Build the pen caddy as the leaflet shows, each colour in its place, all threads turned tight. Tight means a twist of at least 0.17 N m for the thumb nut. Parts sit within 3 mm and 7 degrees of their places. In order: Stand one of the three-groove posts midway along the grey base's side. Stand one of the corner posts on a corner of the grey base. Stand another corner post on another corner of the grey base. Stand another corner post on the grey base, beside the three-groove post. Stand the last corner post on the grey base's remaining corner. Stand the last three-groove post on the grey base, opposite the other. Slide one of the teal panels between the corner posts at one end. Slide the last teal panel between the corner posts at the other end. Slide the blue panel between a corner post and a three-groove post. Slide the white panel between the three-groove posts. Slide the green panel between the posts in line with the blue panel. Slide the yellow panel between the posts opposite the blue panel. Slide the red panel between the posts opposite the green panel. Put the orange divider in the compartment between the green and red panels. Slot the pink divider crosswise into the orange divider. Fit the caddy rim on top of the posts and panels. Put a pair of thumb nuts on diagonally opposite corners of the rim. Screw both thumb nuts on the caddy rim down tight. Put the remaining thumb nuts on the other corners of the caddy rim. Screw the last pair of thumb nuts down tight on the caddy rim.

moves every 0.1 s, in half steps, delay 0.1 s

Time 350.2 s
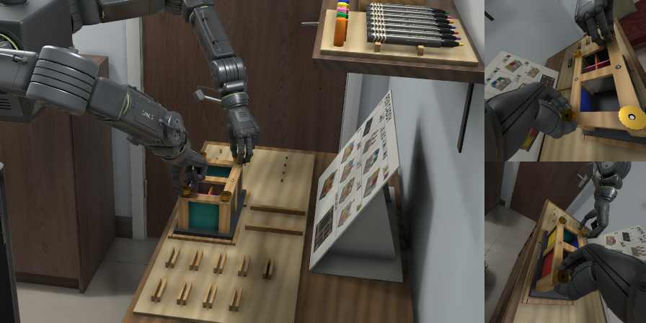C526 R477688596498600499558502581018t511524604i520554605m505554605r492533551l483533546e433603523 L506687637500600502459498591018t515476604i519445605m505446604r492467550l482467545e464611716

R502496499500638496500t506513496m500491497r500500498l500501499 L499496503496626502500t496484495m500506498l500499499
R502496499502646495500t504510497i499494498m500492497e548552542 L498496501495634502500t497488497i500506499m500505499e524562428
R503496501502630495500t500503499i500497499m500498499r500500501l500500501e562522560 L498496501493620503500t499497499i500503499m500502499
R501496502500600496500t497500500i500499500m500501500l500499501 L499496498495594502500t501502500i500501500m500501499l500501501
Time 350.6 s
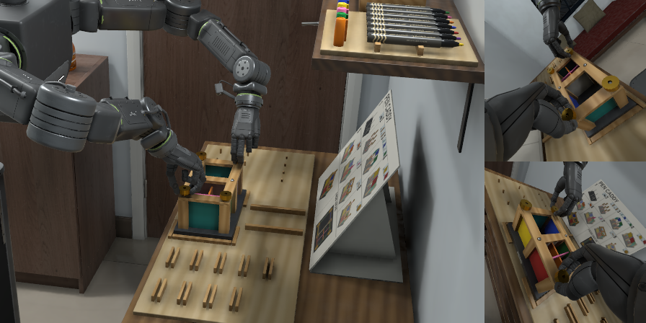C526 R477687596497600500597503525018t513524604i520555605m504555605r492533549l482534544e434617522 L506687637501600503522497598018t515476604i520444605m505445605r492466548l482466544e466624712

R501494502498542496500t497500500i500501500m500503500 L497496499496540502500t500502500i499499500m500500499e513506461
R498496501499482498500t499500499i500503500m500503500 L497496499498484501500t500503500i499499500m500499500
R496496500498424501500t500500499i500504500m500504500 L498496501500428500500t499502500i499498500m500498500
R496496500498384501500t501498499i500505500m500504500r500500501e448460449 L496494502500392500500t499504500i500497499m500497500e474466578
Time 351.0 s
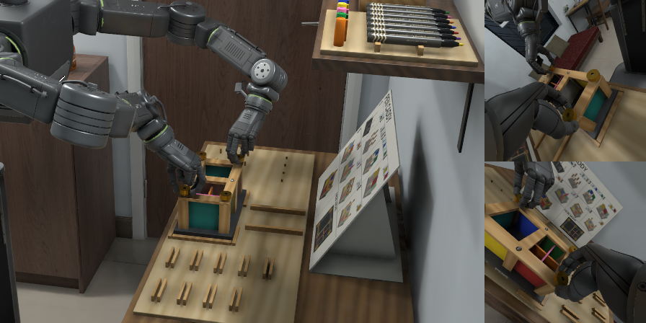C526 R478687596500600501600501491023t509520604i520556605m504557605r492533550l482533545e439618527 L507687637500600500552500586022t516479604i519443606m505444604r492466548l482467544e469626705

R496496500500368500500t502497500i500504500r500500502l500500501 L496494502500376500500t500503500
R496496500502364499500t503497501m501502500e474420486 L496496500497374499500t500502500
R497494499504382498500r500500502l500501503 L496496500496390500500t499501500i500499500m500498500r500500502l501500501
R502492499505406498500l500500503 L495496498496414500500t498501500r500500503
